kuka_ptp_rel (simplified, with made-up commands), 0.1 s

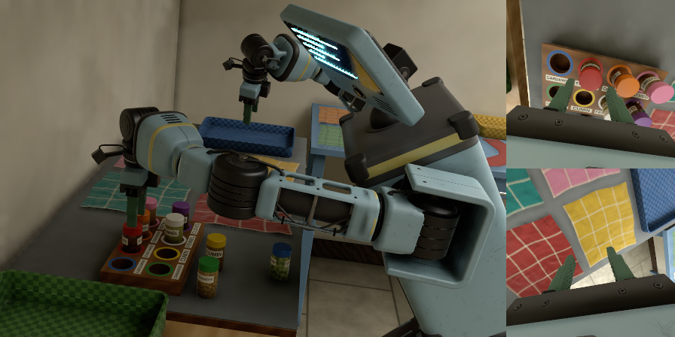R joints 157 70 -105 109 -91 115 -136, 449 -461 230, 2 -35 -94, -18 -92 34, 54. L joints 127 7 -90 55 -87 93 -132, 637 54 116, 1 0 -100, -1 -100 0, 54. Torso joints 339. Base. Camera 328 1273 720, 5 -93 -35, -99 -9 11

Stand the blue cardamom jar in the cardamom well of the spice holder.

R: PTP_REL {A1 -0.22, A2 0.07, A3 -0.13, A4 0.03, A5 -0.13, A6 -0.22, A7 -0.01}
L: PTP_REL {A1 0.53, A2 1.81, A3 -0.14, A4 5.47, A5 0.57, A6 0.12, A7 3.65}
SET_torso({t1 1.6})
